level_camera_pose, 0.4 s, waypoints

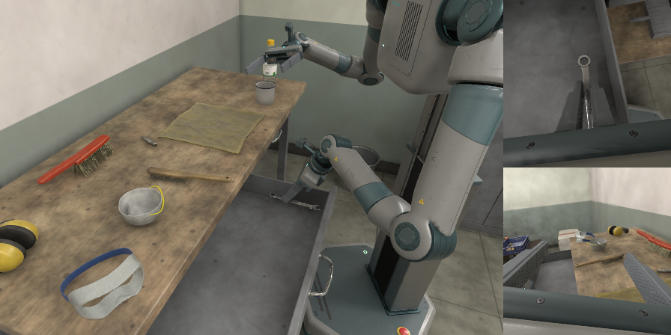R 49 377 1111, -51 9 -86, -82 24 51, 128. L 124 721 858, -46 87 20, 39 0 92, 12. Camera 1532, 0 58 82, 100 -1 0
R512594528449509414418524551128 L531680464454587520539500592012

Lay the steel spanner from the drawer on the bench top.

L517646469454587519539500592000
